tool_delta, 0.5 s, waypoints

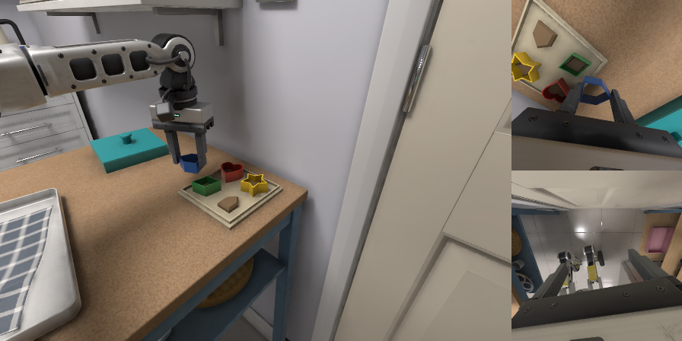R 355 145 78, 0 100 0, 87 0 -49, 110. L -144 263 478, 0 100 0, -97 0 24, 50. Base. Head 28 31. Camera 327, 0 52 85, 100 0 0

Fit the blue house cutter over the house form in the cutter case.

R500500500 L517467500500500568494 B500500500
